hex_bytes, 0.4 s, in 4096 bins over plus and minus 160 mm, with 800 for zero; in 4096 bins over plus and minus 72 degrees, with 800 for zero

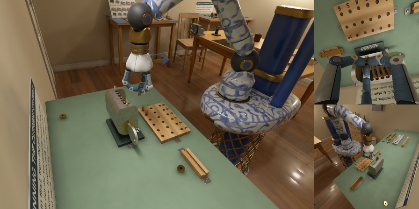R -41 345 573, 1 100 0, -27 0 -96, 6, tips 0 -11 132, 10 6 131, -9 5 132. Base. Camera 514, 4 58 82, 100 -7 0

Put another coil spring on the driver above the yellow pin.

5EF9F16BD800800800FFF800800800800800800800800800800800800
